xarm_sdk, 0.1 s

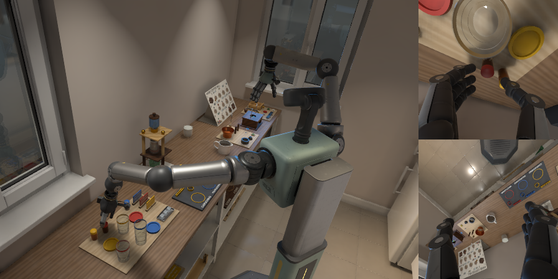R 525 -194 562, 0 0 -100, 0 100 0, 126, tips 0 -75 145, 23 74 147, 0 74 147, -23 74 147. L 439 746 95, 13 22 -97, -86 51 1, 46, tips 0 32 145, 23 -31 147, 0 -31 147, -23 -31 147. Base. Camera -645 906 1198, 72 -47 -52, -50 -86 9
right.set_servo_cartesian([524.8, -193.7, 561.9, -179.9, -0.2, 180.0])
right.set_gripper_position(850)
right.move_thumb(0.0, -75.3, 145.1)
right.move_index(23.0, 73.6, 146.7)
right.move_middle(0.0, 73.6, 146.7)
right.move_ring(-23.0, 73.6, 146.7)
left.set_servo_cartesian([438.9, 745.5, 94.6, 179.7, 14.8, -121.0])
left.set_gripper_position(307)
left.move_thumb(0.0, 32.3, 144.8)
left.move_index(23.0, -31.0, 146.8)
left.move_middle(0.0, -31.0, 146.8)
left.move_ring(-23.0, -31.0, 146.8)
base.move(0.0, 0.0, 0.0)

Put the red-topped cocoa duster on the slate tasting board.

right.set_servo_cartesian([524.9, -193.6, 562.0, -179.9, -0.2, 180.0])
left.set_servo_cartesian([439.4, 745.4, 93.2, 179.7, 14.8, -121.1])
left.set_gripper_position(313)
left.move_thumb(0.0, 32.7, 144.9)
left.move_index(23.0, -31.4, 146.8)
left.move_middle(0.0, -31.4, 146.8)
left.move_ring(-23.0, -31.4, 146.8)
base.move(0.1, 0.0, 0.0)
